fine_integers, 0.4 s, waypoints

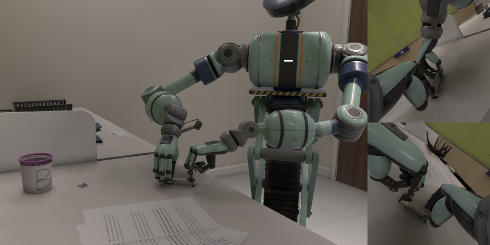R 527 -328 16, 5 0 -100, 100 2 5, 14, tips 15 30 124, 21 59 126, 5 59 126, -12 53 122. L 524 -251 31, 15 -32 -94, -40 85 -35, 0, tips 21 -44 80, 17 -51 125, 6 -44 74, -10 -40 66. Camera 1585 36 403, -94 -28 -18, -29 96 1
52730,-32753,1576,21769,22157,600,1383,1519,3037,12441,2134,5907,12563,453,5933,12571,-1243,5294,12190,52448,-25136,3133,-6550,29472,-5314,0,2074,-4447,8041,1678,-5148,12513,610,-4374,7423,-1014,-4036,6595

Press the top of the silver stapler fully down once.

52474,-33404,2353,21774,22154,591,58,1616,4217,12133,2076,5112,12293,431,5490,12391,-1244,5289,12191,52500,-24286,9848,-6572,29510,-5176,0,2067,-4440,8048,1788,-4502,12292,610,-4368,7440,-1013,-4028,6671
